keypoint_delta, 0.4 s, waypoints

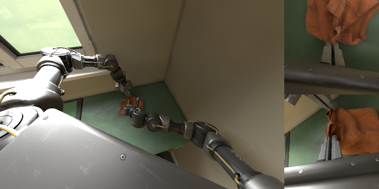R -94 592 344, -37 59 72, 92 34 20, 4. L -107 602 454, 25 97 -8, -97 25 -3, 4. Base. Head 22 53. Camera 712, 0 80 60, 100 0 0

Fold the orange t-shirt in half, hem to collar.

R493535507473490486462492486 L484530497489501505481505505 B500500500 E499500
